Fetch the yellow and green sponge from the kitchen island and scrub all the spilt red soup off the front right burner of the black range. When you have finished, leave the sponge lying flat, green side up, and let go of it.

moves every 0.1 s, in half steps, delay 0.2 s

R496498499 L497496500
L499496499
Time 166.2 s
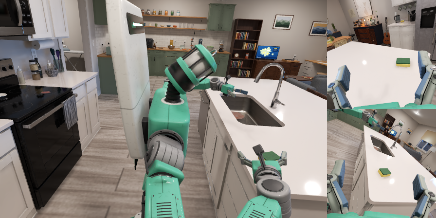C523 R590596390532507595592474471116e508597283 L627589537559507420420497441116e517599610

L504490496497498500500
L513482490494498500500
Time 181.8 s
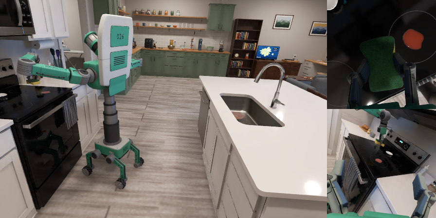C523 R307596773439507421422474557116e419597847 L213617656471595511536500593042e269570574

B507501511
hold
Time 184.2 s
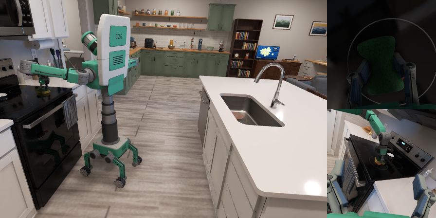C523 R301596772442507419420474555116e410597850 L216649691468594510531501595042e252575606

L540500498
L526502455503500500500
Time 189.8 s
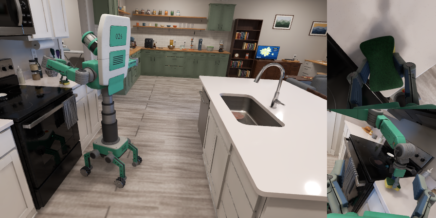C523 R301596772442507419420474555116e410597850 L233646754472594517552500585042e257578661

L501514499503500500540
L501504496501500501540
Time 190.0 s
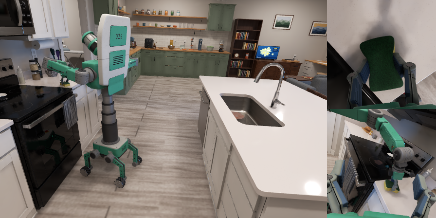C523 R301596772442507419420474555116e410597850 L233649755472594518552500585042e257580662

L501502496500500500540
L500500497500500500540
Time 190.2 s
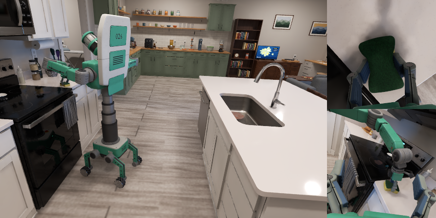C523 R301596772442507419420474555116e410597850 L233650755471594518552499585049e257580662

L501498499500500500524
hold
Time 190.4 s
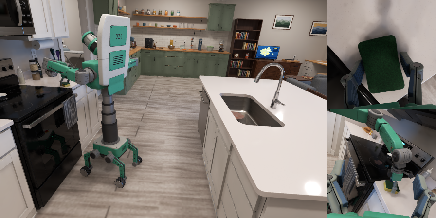C523 R301596772442507419420474555116e410597850 L233650755471594518552499585090e257580662

hold
L501492496
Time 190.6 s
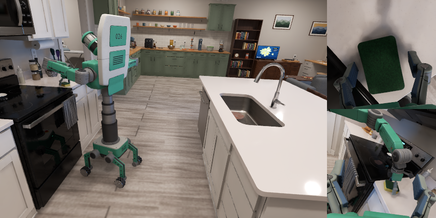C523 R301596772442507419420474555116e410597850 L233650755471594518552500585093e257580662

L501474496
L503454492
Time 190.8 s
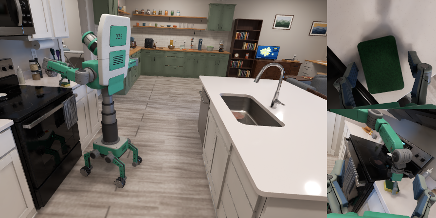C523 R301596772442507419420474555116e410597850 L233650755471594518552500585093e257580662

L506434483
L510422473499500499500
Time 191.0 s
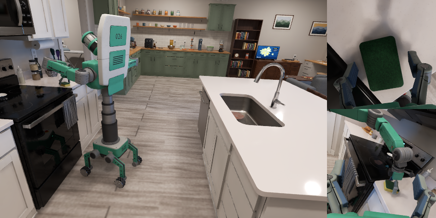C523 R301596772442507419420474555116e410597850 L233646754471594518552500585093e257578661

L515422461
L517428455
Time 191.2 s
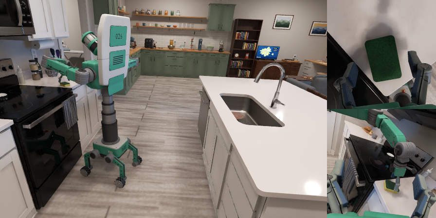C523 R301596772442507419420474555116e410597850 L234638752471594518552500585093e257573658

L517438449
L517452452500500497500e495480460
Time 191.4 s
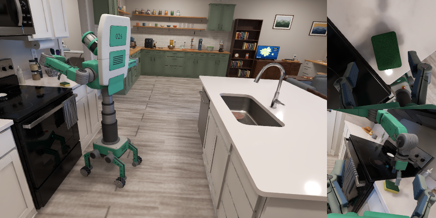C523 R301596772442507419420474555116e410597850 L236630748472594518552500585093e256568653

L510472470
L503490489499500499500
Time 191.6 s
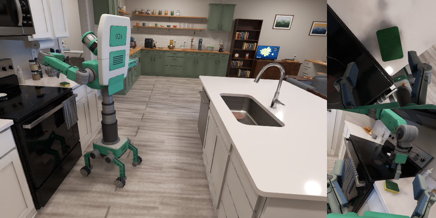C523 R301596772442507419420474555116e410597850 L238625743472594518553499585093e256565648

hold
hold
